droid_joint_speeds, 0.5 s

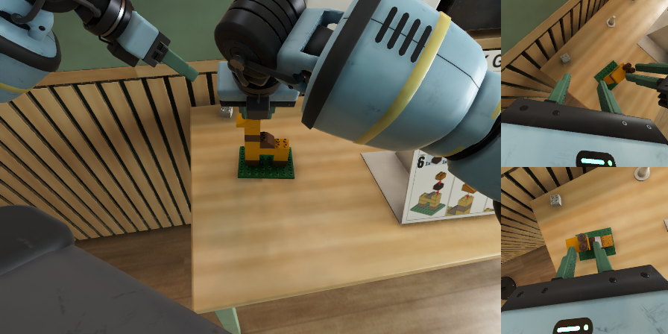R joints 124 -10 -79 77 -118 86 61, 549 175 162, 46 20 -86, 41 -91 0, 32. L joints 87 63 -26 116 -102 86 13, 550 326 214, 58 -29 -76, -46 -89 -1, 51. Torso joints 319. Base. Camera 213 32 435, 59 27 -76, 42 -91 0

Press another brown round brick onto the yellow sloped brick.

[0.06, 0.26, 0.12, 0.67, 0.11, 0.29, 0.32, 0.33, 0.07, 0.34, 0.31, 0.27, 0.47, 0.17, 0.16, 0.28, 0.000, 0.000, 0.000, 0.000]
